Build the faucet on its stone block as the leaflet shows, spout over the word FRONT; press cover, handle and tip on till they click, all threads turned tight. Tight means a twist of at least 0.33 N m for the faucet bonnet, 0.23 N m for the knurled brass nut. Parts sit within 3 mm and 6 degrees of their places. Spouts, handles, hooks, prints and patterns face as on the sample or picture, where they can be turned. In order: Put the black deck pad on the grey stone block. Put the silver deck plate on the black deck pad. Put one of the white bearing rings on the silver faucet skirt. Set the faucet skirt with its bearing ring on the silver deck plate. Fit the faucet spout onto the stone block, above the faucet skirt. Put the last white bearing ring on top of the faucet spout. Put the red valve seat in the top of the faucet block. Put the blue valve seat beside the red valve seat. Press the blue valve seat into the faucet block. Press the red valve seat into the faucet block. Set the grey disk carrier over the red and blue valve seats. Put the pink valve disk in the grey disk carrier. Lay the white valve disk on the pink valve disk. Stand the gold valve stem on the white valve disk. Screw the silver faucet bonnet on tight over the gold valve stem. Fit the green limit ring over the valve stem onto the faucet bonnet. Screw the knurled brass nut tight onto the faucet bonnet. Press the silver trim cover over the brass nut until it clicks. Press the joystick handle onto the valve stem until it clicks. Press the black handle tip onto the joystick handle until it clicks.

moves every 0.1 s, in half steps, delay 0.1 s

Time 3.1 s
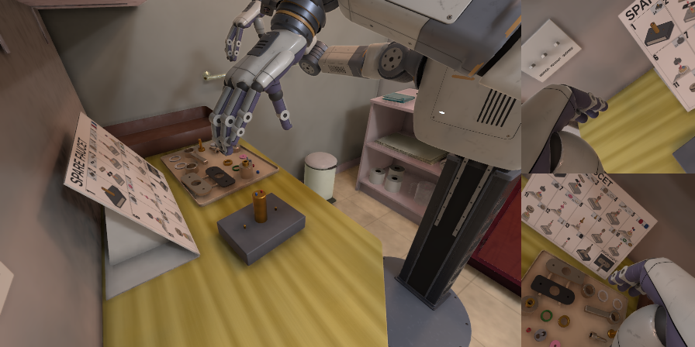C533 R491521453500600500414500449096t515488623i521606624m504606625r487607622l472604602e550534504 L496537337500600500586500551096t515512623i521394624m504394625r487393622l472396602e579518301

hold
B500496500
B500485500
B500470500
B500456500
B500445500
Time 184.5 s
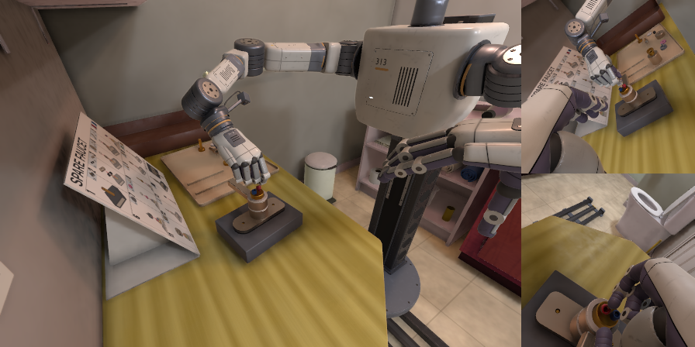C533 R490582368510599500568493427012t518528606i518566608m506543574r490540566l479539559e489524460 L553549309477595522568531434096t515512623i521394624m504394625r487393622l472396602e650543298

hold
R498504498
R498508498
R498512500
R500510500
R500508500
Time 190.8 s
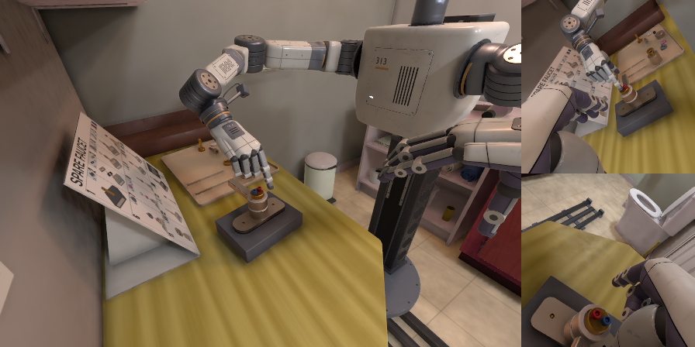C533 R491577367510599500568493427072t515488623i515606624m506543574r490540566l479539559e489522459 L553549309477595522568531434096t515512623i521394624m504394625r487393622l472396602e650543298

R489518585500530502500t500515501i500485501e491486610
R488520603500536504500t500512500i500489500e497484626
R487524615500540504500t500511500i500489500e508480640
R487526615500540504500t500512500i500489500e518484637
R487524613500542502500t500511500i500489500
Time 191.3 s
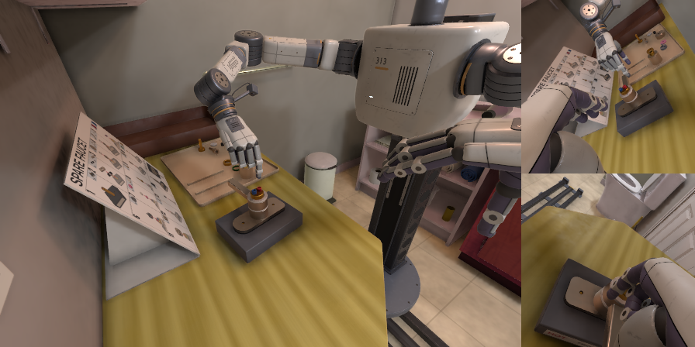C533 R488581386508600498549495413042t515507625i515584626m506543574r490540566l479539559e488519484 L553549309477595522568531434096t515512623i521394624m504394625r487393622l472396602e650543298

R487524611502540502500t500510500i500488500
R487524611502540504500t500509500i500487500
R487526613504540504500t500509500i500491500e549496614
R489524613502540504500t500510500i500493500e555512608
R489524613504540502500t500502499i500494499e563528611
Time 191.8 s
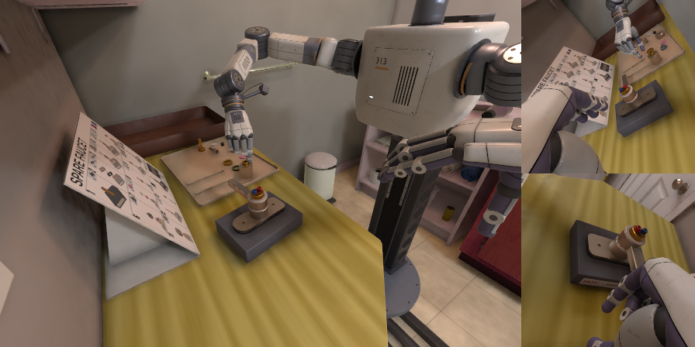C533 R485587413504600497517496402016t515523625i515566626m506543574r490540566l479539559e497518513 L553549309477595522568531434096t515512623i521394624m504394625r487393622l472396602e650543298

R487526613504540502500t500507498i501490497m500500498r500501498l500500499e571548611
R485528613504542502500t500502499i500498499m500501500r500501500l500500501e576552601
R485532609504540504500t500506499i500496499m500500499r500500499l500500499
R488536601504538504500t501510498i501493498m500500497r500500497l501500497
R493544572504530502500t501511497i502490496l501500497
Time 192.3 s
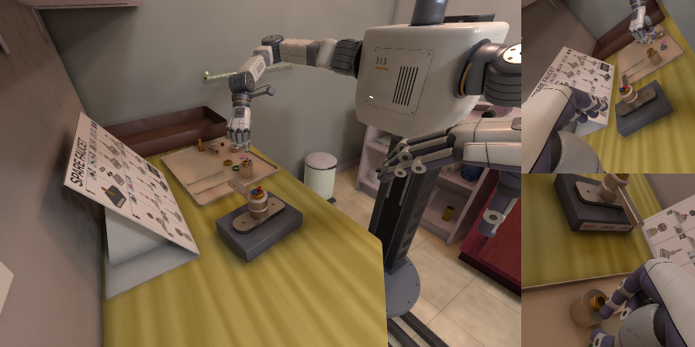C533 R481593439501600498484498401005t515531623i516558624m506544573r490541565l478539559e514527538 L553549309477595522568531434096t515512623i521394624m504394625r487393622l472396602e650543298

R496544540502522500500t499497501i499505501m500500502r500500502l500500502
R497532514502510500500i498511503m500500502r500500502l500500502
Rt499494502m500500502r500500502l500500502
Rm500500501r500500501
Rt500499501l500500501
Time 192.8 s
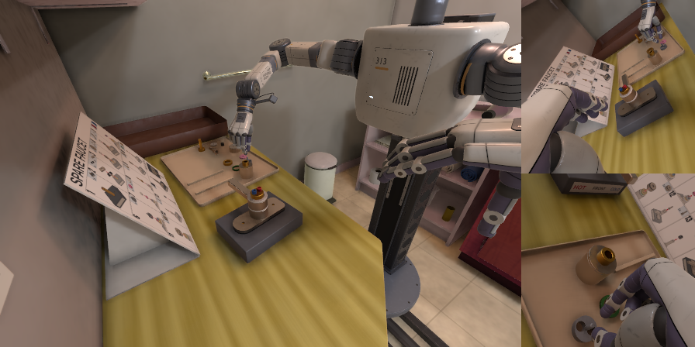C533 R480601450501600500468500405005t515532624i515561625m506544573r490540565l479539559e521531544 L553549309478595522568531434096t515512623i521394624m504394625r487393622l472396602e650543298

hold
R500510500
R500530498500502502500
R502542500
R502538500
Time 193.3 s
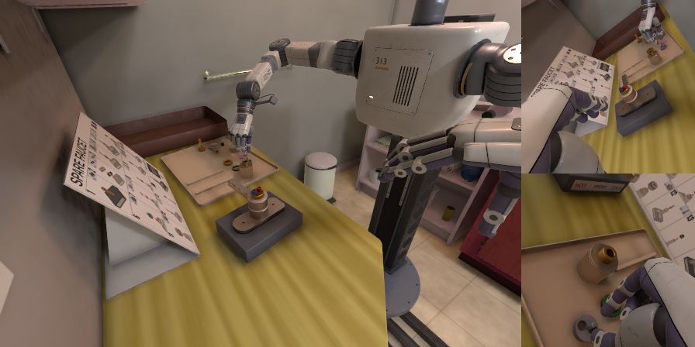C533 R480603450500600500468500405007t515531625i515562625m506544574r490540566l478539560e520531544 L553549309477595522568531434096t515512623i521394624m504394625r487393622l472396602e650543298

R502526500
R500512500
hold
hold
hold
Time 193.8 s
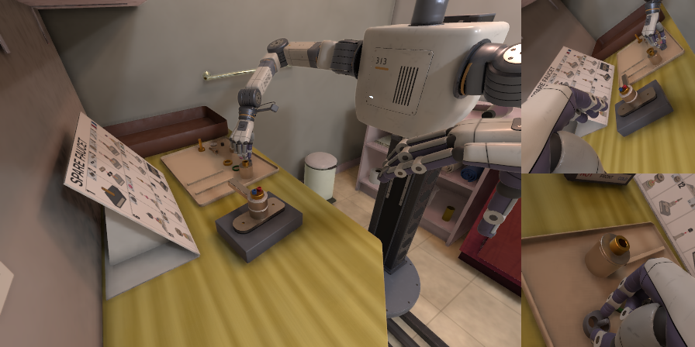C533 R481609450499600500467500405007t515531625i515562625m506544574r490540566l478539560e519532543 L553549309477595522568531434096t515512623i521394624m504394625r487393622l472396602e650543298

Rt500506500i500496501
hold
Rt500506500i501494500
Rt500505500i500500499
Rt501503499i501494498
Rt501507497i502490497m500500498r500500498l500500498
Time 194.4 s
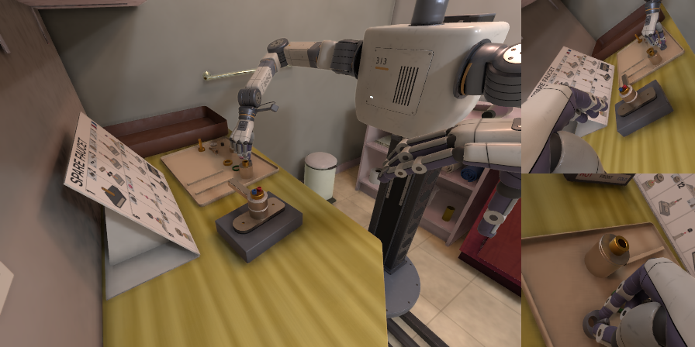C533 R481609450499600500467500405000t515538625i516558626m506544574r490540566l478539560e519532543 L553549309477595522568531434096t515512623i521394624m504394625r487393622l472396602e650543298

Rt501508497i502489497m500500497r500500497l501500497
Rm500500497
Ri501493498m500500497r500500497l501501497
Ri501494498m500500497r500500497
Rt500504499i500497499m500500497l500500498
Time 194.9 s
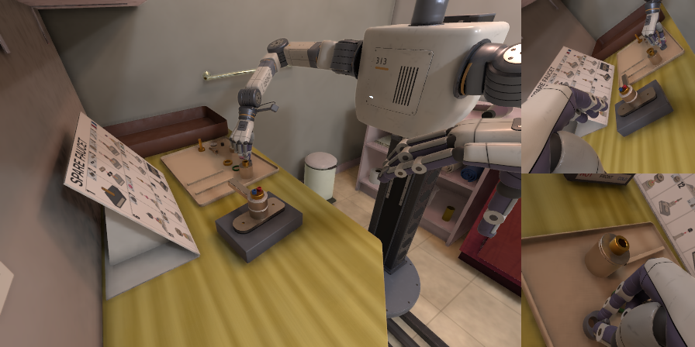C533 R481609450499600500467500405000t515539624i517555625m506544570r490540562l479540556e519532543 L553549309478595522568531434096t515512623i521394624m504394625r487393622l472396602e650543298

Rm500500497r500501498l500501498
hold
Rt501504499m500500499l500501500
hold
hold
Rm500500501r499500501l500499501
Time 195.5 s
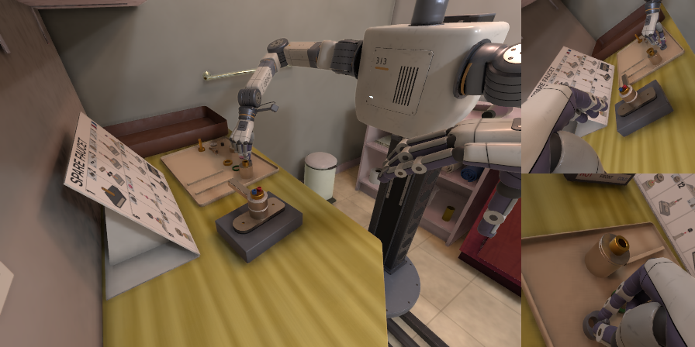C533 R481609450499600500467500405000t515538624i516555625m506544567r491541560l479541554e519532543 L553549309477595522568531434096t515512623i521394624m504394625r487393622l472396602e650543298

hold
hold
R500478500
R500454496
R503428476500490500500
R508418452500480500500
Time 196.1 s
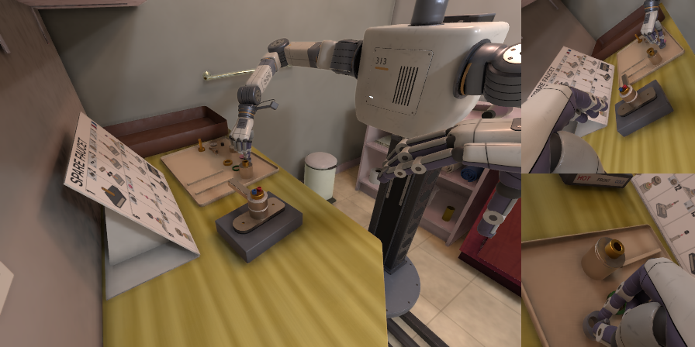C533 R480605450499600500467500406000t515538624i516555625m506544568r490541561l478540555e520532543 L553549309478595522568531434096t515512623i521394624m504394625r487393622l472396602e650543298

R511426421500472500500
R514442397500470500500
R515458385502468500500
R517464381500468500500
R517464381500468500500e430462395
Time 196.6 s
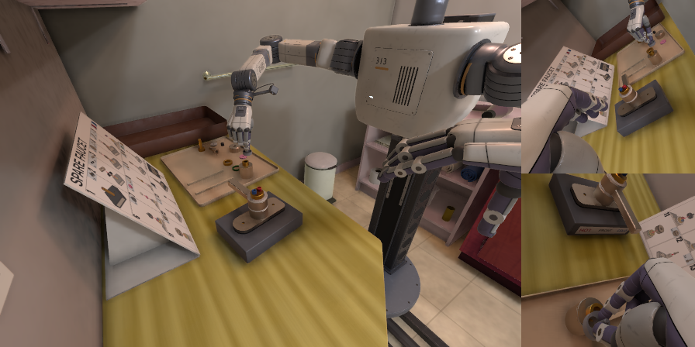C533 R483590431499600500487500401000t515538624i516555625m506544568r490541561l478540555e508526532 L553549309478595522568531434096t515512623i521394624m504394625r487393622l472396602e650543298

R517464381500470500500e437464391
R517462381500470500500e445468384
R517464381498470500500e455478386
R517466381498468500500e463484385
R515464381498468500500
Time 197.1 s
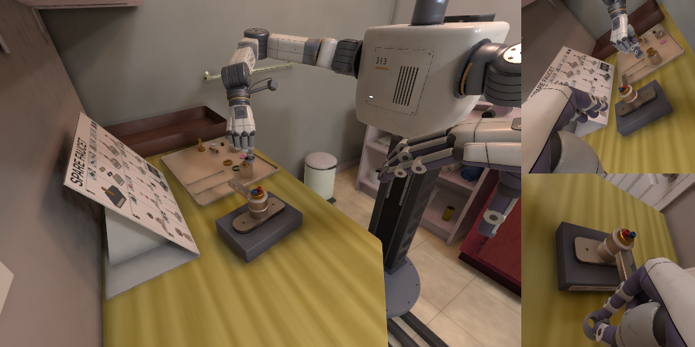C533 R487581403499600500513500401000t515538624i516555625m506544568r490541561l478540555e493518506 L553549309478595522568531434096t515512623i521394624m504394625r487393622l472396602e650543298

R517464381500470500500t501506498i501495498l501500499
R517464381500470500500i501494498m500500499r500501499
R517470383500470500500t501507498i501493498m500500498r500501498l500501498e493502372
R515478387498470500500t501508498i501492498m500500497r500501498e501506376
R511506417498476500500t501508497r500501497l500501498
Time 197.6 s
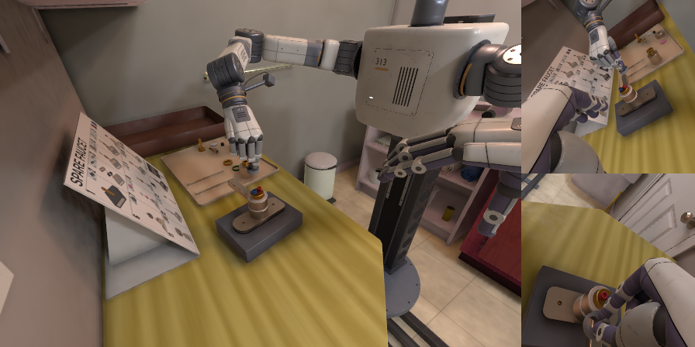C533 R491573375499600500538500408000t515539624i516555625m506544567r490542560l479541554e488517476 L553549309478595522568531434096t515512623i521394624m504394625r487393622l472396602e650543298

R506530456500484500500i501492497m500501498
R501532486t501508497i501492497m500501498r500501498
Rt501505498i501495498m500500499
Rt500504499i500497499m500499501r500500501l501500501
Rm500499503r500499502l501499502
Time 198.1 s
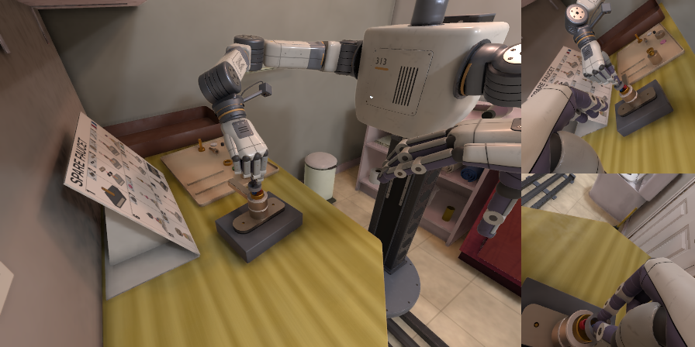C533 R492576363500600500549500413000t515539624i516553625m506545563r490543557l478541552e489521463 L553549309478595522568531434096t515512623i521394624m504394625r487393622l472396602e650543298

Rr500499503
R500500502496496496500t501504499m500500502l500499502
R502500504494490488500
R502502506493488486500
R502504502496492490500
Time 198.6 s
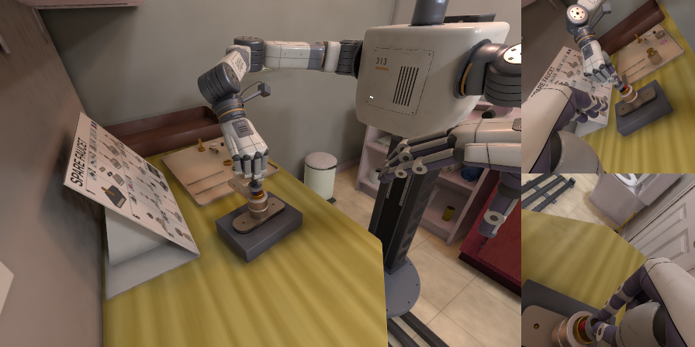C533 R493576363502600498551497414000t515539624i516554625m506544567r490542560l478540554e488523464 L553549309477595522568531434096t515512623i521394624m504394625r487393622l472396602e650543298

R500506500
R500508500500498500500
R500508500
R500510500
R500510500
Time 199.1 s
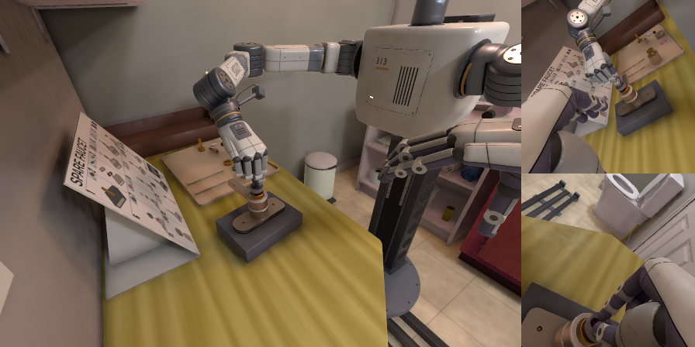C533 R493577364506600496555493417000t515539624i516554625m506544567r490542560l478540555e488526464 L553549309477595522568531434096t515512623i521394624m504394625r487393622l472396602e650543298

R500512500
R500510500
hold
hold
Rm500500501r500499501
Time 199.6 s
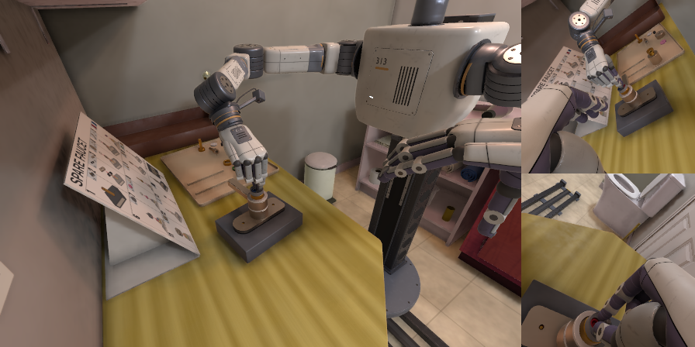C533 R493579364506600496555494417000t515539624i516554625m506544567r490542560l478540555e488527463 L553549309477595522568531434096t515512623i521394624m504394625r487393622l472396602e650543298

Rt500498501i499504501
Rt499482503i498520503m500500502
Rt500470503i498535502m500499504r500500502l501500502
Rt498460500i498536499m500499504l501499503
Rt500465496i500525497m500499504r500500502l501498503
Rt500477496i501518496m500500503r500500502l500499503
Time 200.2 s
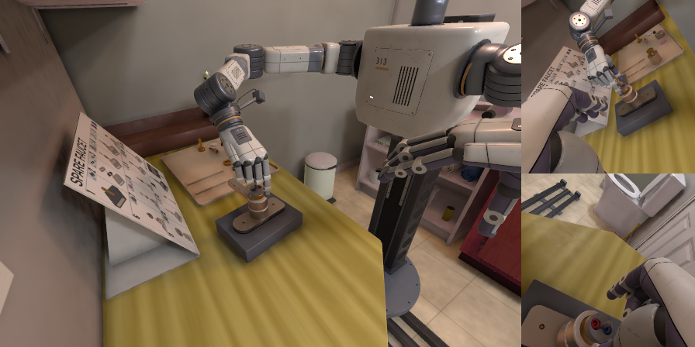C533 R493580364506600497555494417048t514505627i514592627m506543572r490541562l479539557e488527463 L553549309478595522568531434096t515512623i521394624m504394625r487393622l472396602e650543298

Rt501488497m500501502r500500502
Rr500500502
hold
Rr500499501
hold
R498492508500502500500t500515501i500489501
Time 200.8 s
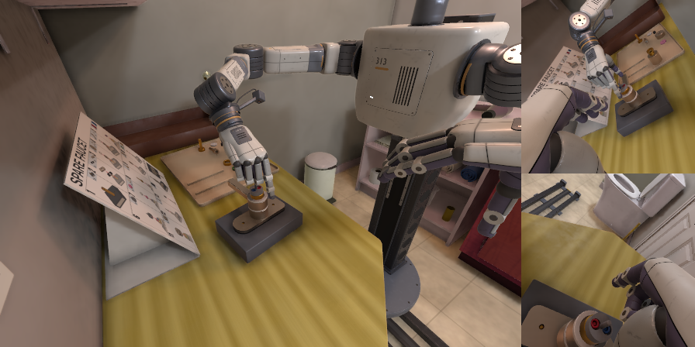C533 R493580364506600496555494417072t515488623i515605624m506544574r490540566l479539559e488527463 L553549309478595522568531434096t515512623i521394624m504394625r487393622l472396602e650543298

R497476524500504500500t500517499
R490478552500508500500t500515496i500487499e496474558
R484498587500514502500t500512489i500487489
R479522613502518502500t501511485i501486483
R479532623502520502500t501512488i501490486
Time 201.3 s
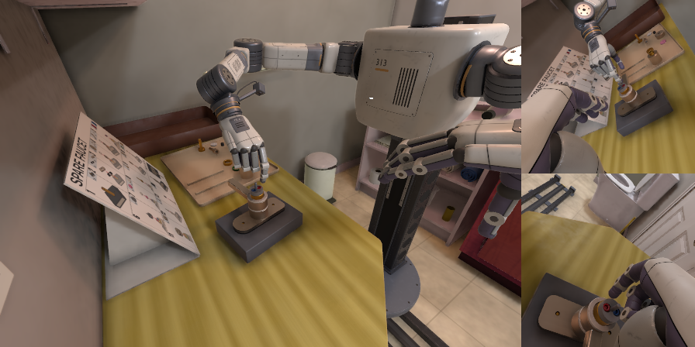C533 R491578375505600496549494413038t515510616i515583618m506544574r490540566l479539559e488524473 L553549309477595522568531434096t515512623i521394624m504394625r487393622l472396602e650543298

R477538623502520502500t500505493i501492493e515508627
R479538621502520502500t500502497i500497498e523506619
R479538619502518502500t500502499e531510617
R479538621502518502500t500504499i500498499m500500499e539518614
R477538621502518500500t500503500i500498500m499500500e544516606
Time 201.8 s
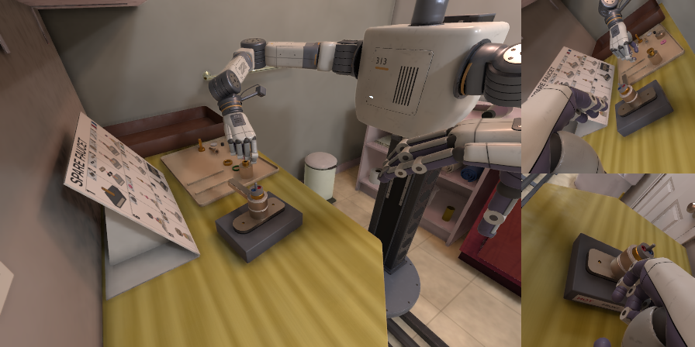C533 R486586404503600497534496406025t516519606i516575607m506544574r490540566l479539559e491526503 L553549309477595522568531434096t515512623i521394624m504394625r487393622l472396602e650543298

R477538621502520500500t500501500i500498500e552516606
R479538619502520502500m500500501e558516600
R479538621502520502500i500498500m501500500e564516593
R479536619502518502500t501500500i500500501e566512583
R477536619502520502500
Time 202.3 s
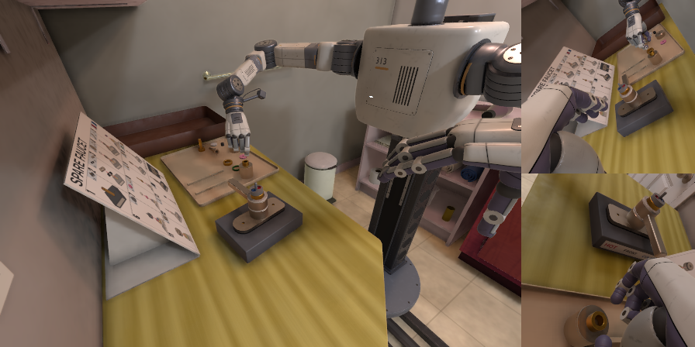C533 R480596436501600497517497402022t516521606i517572608m507544574r490540566l479539559e507531532 L553549309477595522568531434096t515512623i521394624m504394625r487393622l472396602e650543298

R479540619504520502500i500501500
R479544617504520500500
R482550597502516500500
R487554563502512500500
R493548532502508502500
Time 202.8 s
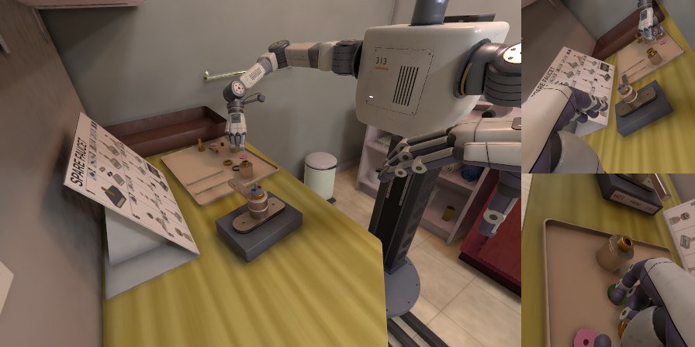C533 R476607460500600499503499400022t517521606i517573608m507544574r490540566l479539559e521533544 L553549309477595522568531434096t515512623i521394624m504394625r487393622l472396602e650543298

hold
hold
hold
R500500500
hold
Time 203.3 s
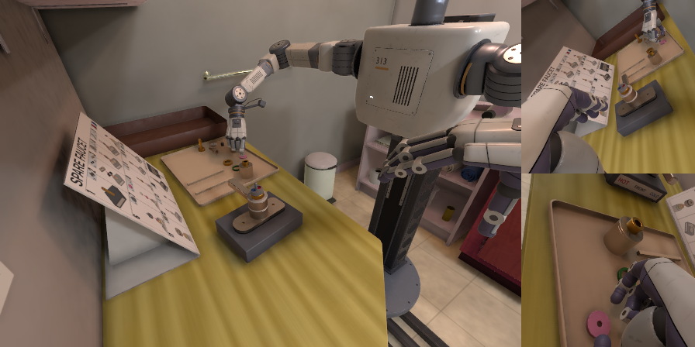C533 R475610462499600499501499400022t517521606i517573608m507544574r490540566l479539559e521533544 L553549309477595522568531434096t515512623i521394624m504394625r487393622l472396602e650543298

R498508498
R498522498500500498500
R498532500
R500530500
R500520500
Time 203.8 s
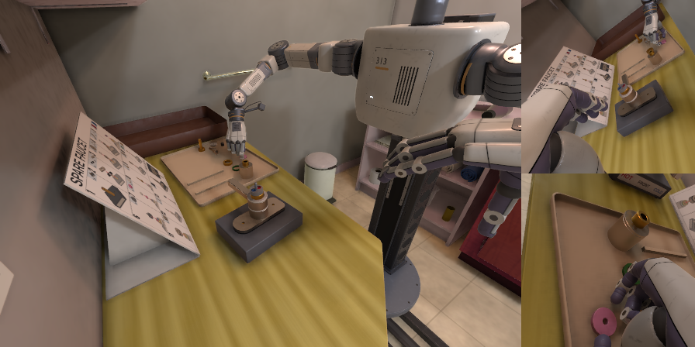C533 R475614462500600500501500400022t517521606i517573608m507544574r490540566l479539559e520534543 L553549309478595522568531434096t515512623i521394624m504394625r487393622l472396602e650543298

hold
hold
hold
Rt500505500i500495500
hold
hold
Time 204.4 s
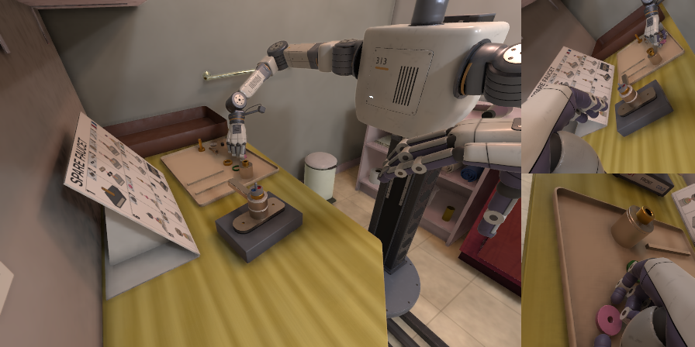C533 R475616462500600499501499400021t517522606i517572607m507544574r490540566l479539559e519534543 L553549309477595522568531434096t515512623i521394624m504394625r487393622l472396602e650543298

Ri500495500
Rt500501500
Rt500498500i500499500
Rt500502499i500498498m500500498r500501498l500501498
Rt500505498i501496497m500500497r500500497l501500497
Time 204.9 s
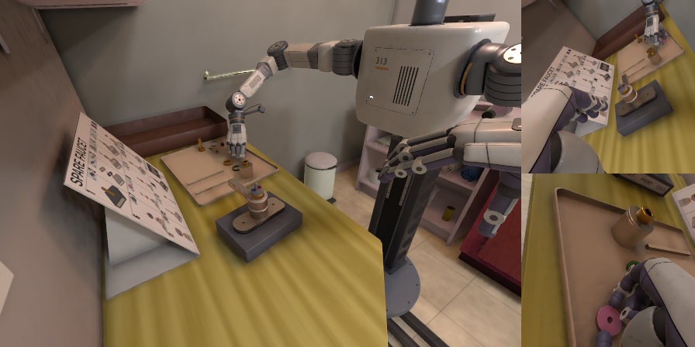C533 R475616462500600499501499400016t517524606i517567608m507544574r490540566l479539559e519534543 L553549309477595522568531434096t515512623i521394624m504394625r487393622l472396602e650543298

Ri501496498m500500497r500500497l501501497
Rt500506498i501493498m500500497r500500497l501501497
Rm500500497r500500497
Rm500500497r500500497l500500498
Rm500500497r500500497l500500498
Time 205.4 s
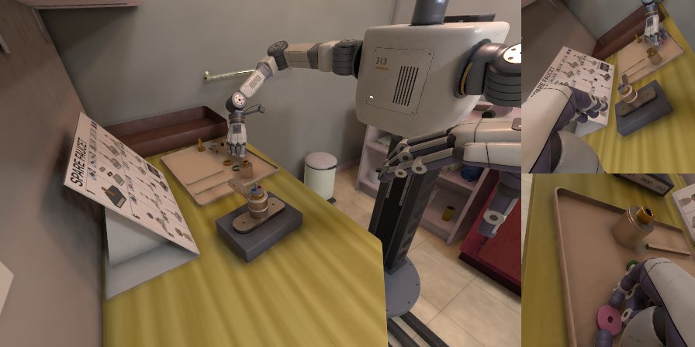C533 R475616462500600499501499400014t517526606i517567608m507544569r490540561l479540555e519534543 L553549309477595522568531434096t515512623i521394624m504394625r487393622l472396602e650543298

R500500500
R500492500t500505498m500500497r500501498l500501498
R500482498
R500460492500498500500m500500497r499501498
R503444480
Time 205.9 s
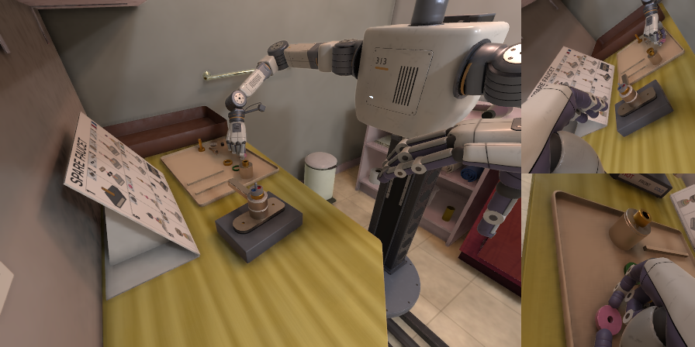C533 R475613461500600499501499400014t518527606i517567608m507544564r490541557l479541552e520534543 L553549309478595522568531434096t515512623i521394624m504394625r487393622l472396602e650543298

R508436450500496500500m500501498r500501499l500501499
R515440417500496498500
R518450395500496498500e446488454
R519456387500496498500r499501499e440484442 Le504494500
R519460387500496500500
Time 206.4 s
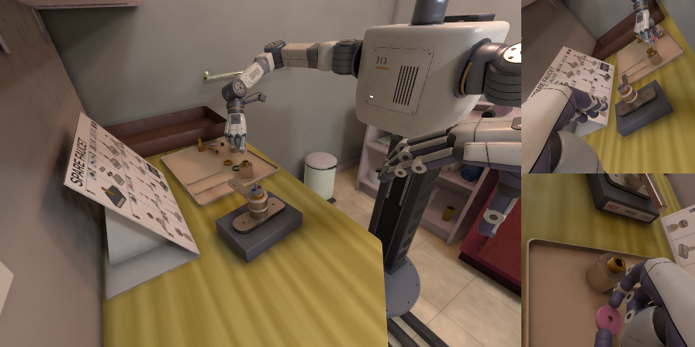C533 R478600445501600499504499400015t518527606i517567608m507545562r490542556l478542551e515533539 L553549309478595522568531434096t515512623i521394624m504394625r487393622l472396602e650542298

R519462389500494500500
R521460389
R521460389500496498500e445476418
R519460387500496498500 Le498504500
R519460387498494498500
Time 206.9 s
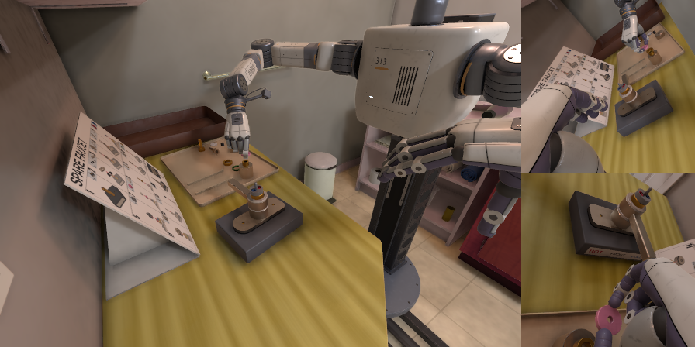C533 R483591419502600500508500400015t518527606i517567608m507545562r490543556l478542551e501528522 L553549309478595522568531434096t515512623i521394624m504394625r487393622l472396602e650542298

R519460389
R519460389498496500500
R519460387500496500500e470470399
R519462389500494500500
R519460389
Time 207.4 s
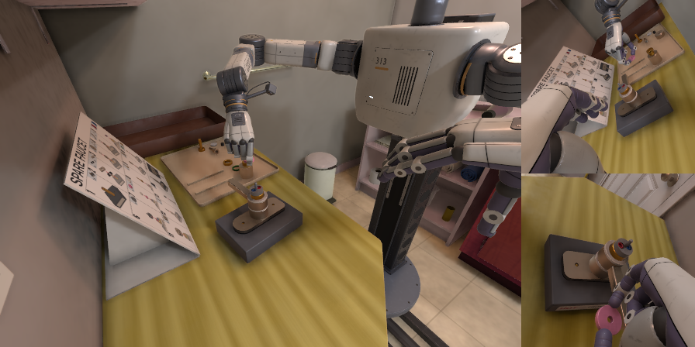C533 R487582392503600500512499401015t518527606i517567608m507545562r490543556l478542551e491523499 L553549309478595522568531434096t515512623i521394624m504394625r487393622l472396602e650542298

R521460387498496500500
R521466387498496500500e496482392
R520478395500496498500e502486396
R513504425500496500500
R508528460
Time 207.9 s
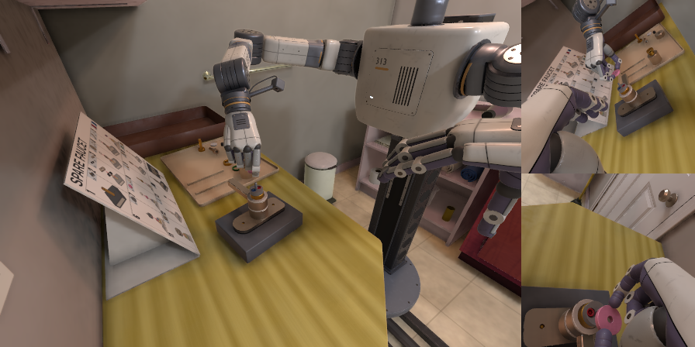C533 R492574366504600500516499401015t518527606i517567608m507545562r490543556l478542551e488518473 L553549309478595522568531434096t515512623i521394624m504394625r487393622l472396602e650542298

R501530488
hold
hold
hold
hold
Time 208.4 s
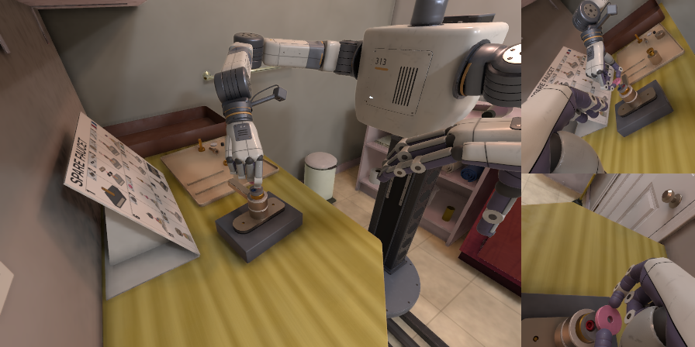C533 R492578363503600500516499401015t518527606i517567608m507545562r490543556l478542551e488520468 L553549309478595522568531434096t515512623i521394624m504394625r487393622l472396602e650542298

R500502502
R500504502498500500500
R500506502496500500500
R502508502
R502510500
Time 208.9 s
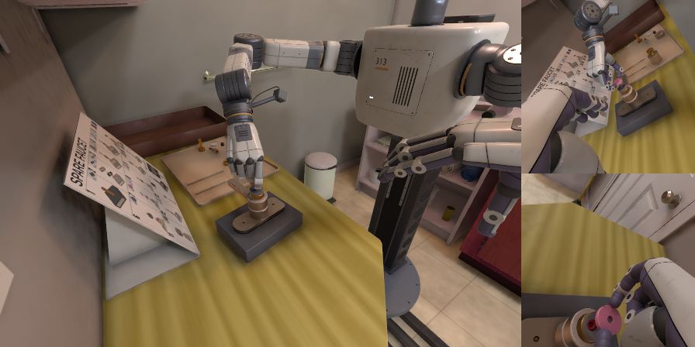C533 R492579363503600498516498401015t518527606i517567608m507545562r490543556l478542551e488521468 L553549309477595522568531434096t515512623i521394624m504394625r487393622l472396602e650542298

R500512500
R500512500
R500510500
R500510500
R500512498
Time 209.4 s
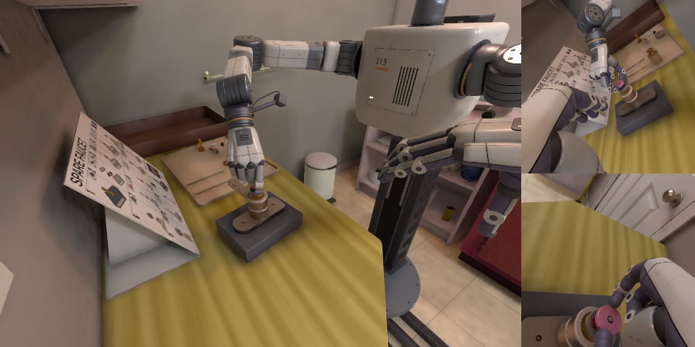C533 R493582363503600498516497401015t518527606i517567608m507545562r490543556l478542551e488522469 L553549309478595522568531434096t515512623i521394624m504394625r487393622l472396602e650542298

R500512498
R502512500
R502508500
hold
R500502500
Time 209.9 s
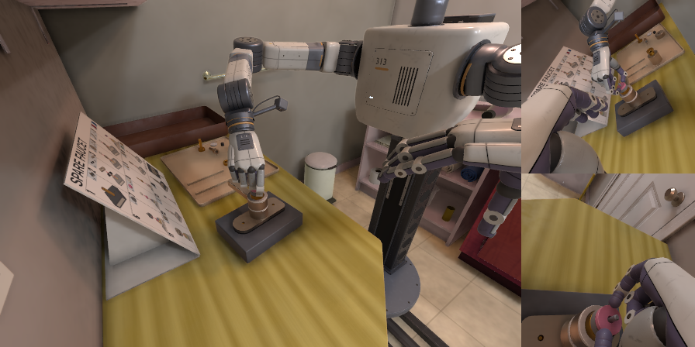C533 R493584363503600498516497401014t518527606i517567608m507545562r490543556l478542551e488523468 L553549309477595522568531434096t515512623i521394624m504394625r487393622l472396602e650542298

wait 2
Rt500502499i501496498
Rt499500500i500499500
R500500500t500498500i500502500
Rt499495500i499504500
Ri499505500
Rm500499502r500499502l500499501
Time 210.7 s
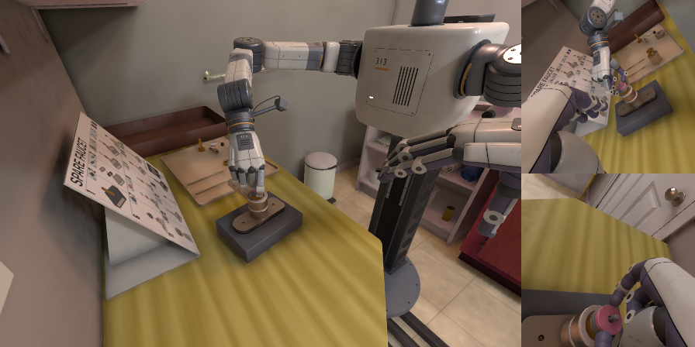C533 R493584363503600498516498401021t517522606i517571608m507545562r490543556l478542551e488523468 L553549309478595522568531434096t515512623i521394624m504394625r487393622l472396602e650542298

Rm500499506r500499504l501498503
Rl501498506
Rm500500506r500499506l500500504
Rm500500506l500499502
R498486504r500499505l500500502
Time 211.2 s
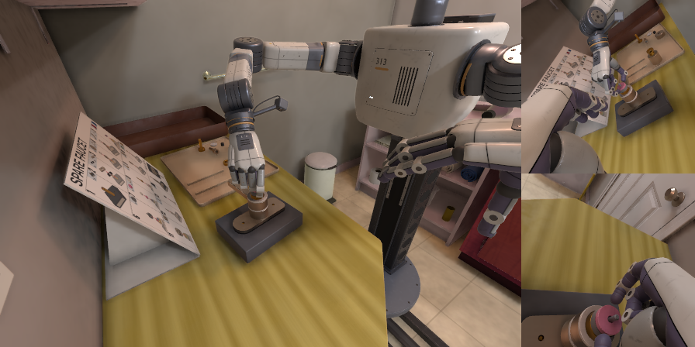C533 R493584363503600498516497401022t517522606i516573608m507544571r490541563l478540556e488523468 L553549309477595522568531434096t515512623i521394624m504394625r487393622l472396602e650542298

R496462510500504500500m499500503r500500502
R485452535500512500500r500500502l501500502e502464538
R471468571500522500500m500500501e503462574
R456492604502530500500
R453510618502532500500l500499501
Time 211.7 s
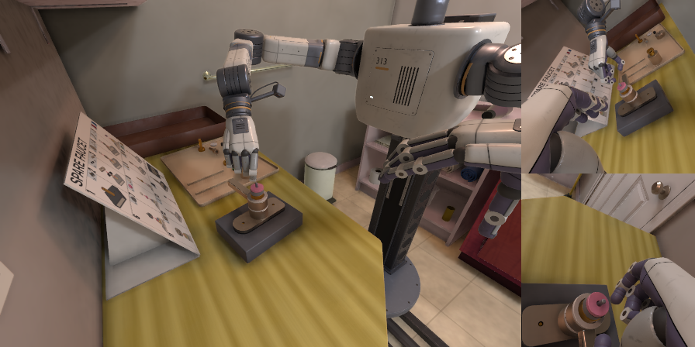C533 R489577372502600498507498400022t517522606i516573608m506544574r490540566l479540559e488518475 L553549309477595522568531434096t515512623i521394624m504394625r487393622l472396602e650542298

R453516618502532500500
R453518618502532500500l500500501e523500615
R453516616500534502500e528504607
R455518616500534502500e534508605
R453520618502532500500e538516599
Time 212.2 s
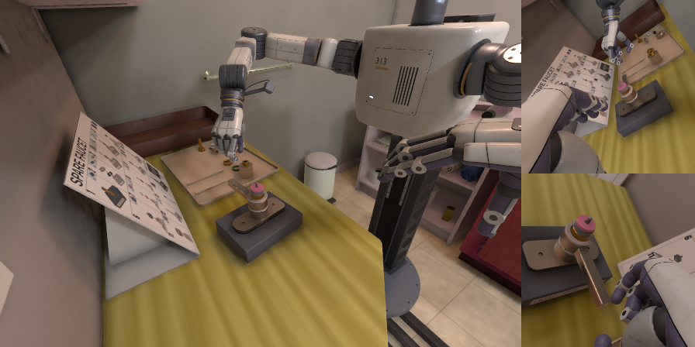C533 R478581400501600498480498402022t517522606i516573608m506544574r490540566l478539560e492517502 L553549309477595522568531434096t515512623i521394624m504394625r487393622l472396602e650542298

R453520618502532500500e544518596
R451518618502532500500e548522590
R453518618502532500500e552524586
R453518618502532500500e553526578
R453518618502534500500
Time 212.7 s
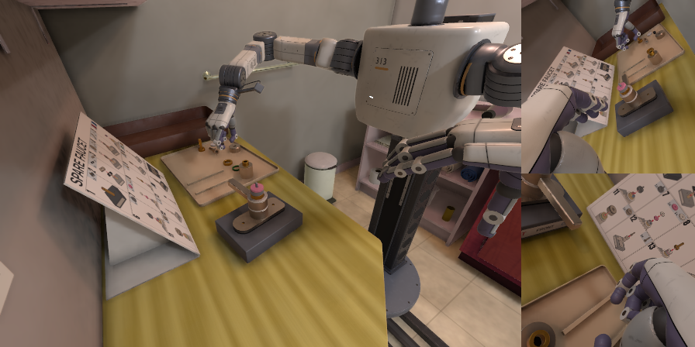C533 R467585428501600498454499411022t517522606i516573608m506544574r490540566l478539560e503522525 L553549309477595522568531434096t515512623i521394624m504394625r487393622l472396602e650542298

R453518616502534500500
R453518616502532500500
R453518618502532500500
R453518616502532500500
R451518618502534500500
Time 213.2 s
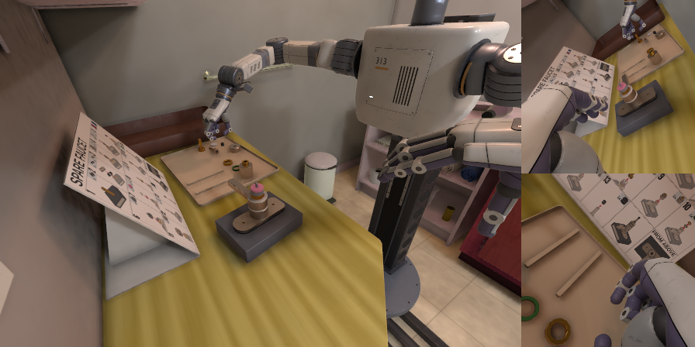C533 R456589456501600499432500426022t517522606i516573608m506544574r490540566l478539560e516529540 L553549309477595522568531434096t515512623i521394624m504394625r487393622l472396602e650542298

R451518616500534500500
R453520616500532500500
R453522616502532502500
R458538606502532500500
R464562590502534500500
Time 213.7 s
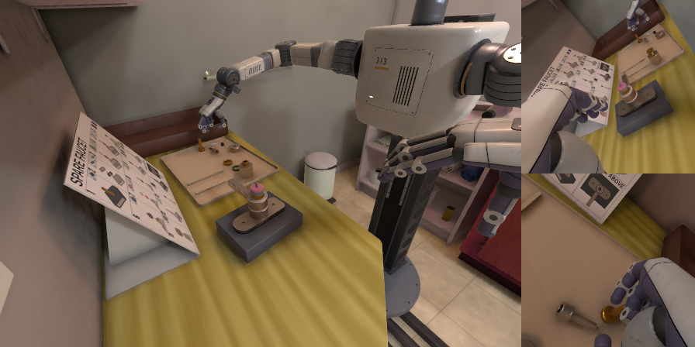C533 R444594484500600499415500447022t517522606i516573608m506544574r490540566l478539560e527533548 L553549309477595522568531434096t515512623i521394624m504394625r487393622l472396602e650542298

R475580563502528500500
R487580533502522500500
R496558508500514502500
R500530498
hold
